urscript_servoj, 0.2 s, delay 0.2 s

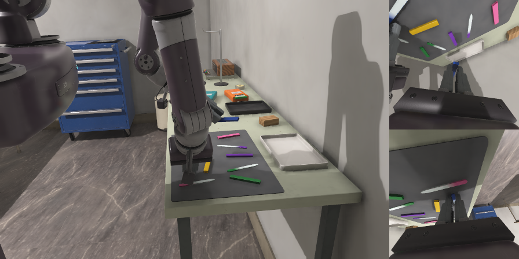R joints -27 43 68 58 -69 -28 18, 368 78 18, 8 53 -84, -99 16 0, 10. L joints 3 46 33 114 -22 -61 -38, 465 134 132, 69 -30 -65, 65 65 39, 12. Torso joints 822. Base. Camera 216 -534 385, 25 89 -38, 96 -29 -5
servoj([-0.4733, 0.7587, 1.1911, 1.0197, -1.2062, -0.4855, 0.3061]) # right
rq_move(228) # right
servoj([0.0471, 0.8003, 0.5786, 1.9924, -0.3912, -1.0699, -0.6607]) # left
rq_move(224) # left
set_torso([0.822])
set_base([0.000, 0.000, 0.0000])

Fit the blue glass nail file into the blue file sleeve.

servoj([-0.4738, 0.7348, 1.1912, 1.0403, -1.2186, -0.4832, 0.3045]) # right
rq_move(254) # right
servoj([0.0471, 0.7994, 0.5791, 1.9936, -0.3911, -1.0709, -0.6611]) # left
rq_move(255) # left
set_base([0.000, 0.000, -0.0003])
